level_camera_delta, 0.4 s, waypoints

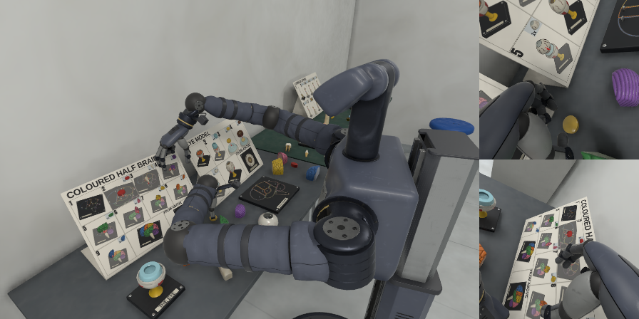R -243 468 873, 0 100 0, -87 0 -50, 69, tips 15 5 124, 24 88 125, 6 89 125, -10 40 66, -21 40 59. L -135 696 878, 0 100 0, 24 0 -97, 23, tips 16 -20 107, 17 -73 107, 6 -44 75, -10 -40 66, -22 -39 60. Base. Camera 730, -2 47 88, 100 4 0

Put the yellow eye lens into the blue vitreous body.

R500500500500500500499t500500500i500500500m500501500r500500500l500500500 L501518501500500500501t500500500i500500500m500500501r500500500l500500500
